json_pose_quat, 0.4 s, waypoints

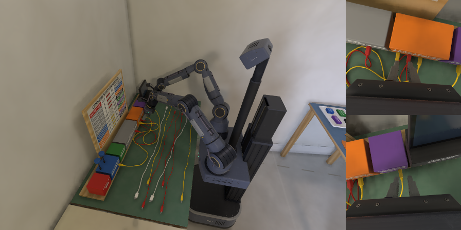R 614 -308 84, 42 -5 -91, -12 -99 0, 21. L 613 -125 84, 42 4 -91, 12 -99 1, 21. Base. Camera 252 860 988, 11 -76 -65, -98 -18 4
{"right": {"position": [0.614, -0.308, 0.084], "rotation": [0.011, 0.974, -0.060, 0.217], "gripper": 0.021}, "left": {"position": [0.613, -0.125, 0.084], "rotation": [0.009, -0.974, -0.057, -0.217], "gripper": 0.021}, "base": [0.000, 0.000, 0.000]}

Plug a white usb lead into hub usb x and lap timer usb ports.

{"right": {"position": [0.581, -0.325, 0.079], "rotation": [0.052, 0.946, -0.242, 0.211], "gripper": 0.025}, "left": {"position": [0.582, 0.022, 0.079], "rotation": [0.050, -0.947, -0.238, -0.209], "gripper": 0.025}}
